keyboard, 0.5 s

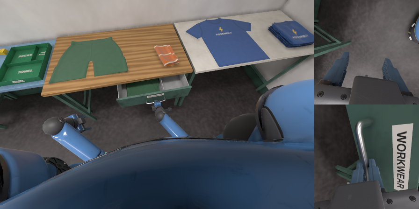R -8 848 425, -16 61 78, -13 -79 59, 12. L -441 672 190, -6 95 32, 48 31 -82, 70. Base. Camera 894, 0 90 43, 100 0 0

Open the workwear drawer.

R> d8 s34 x12
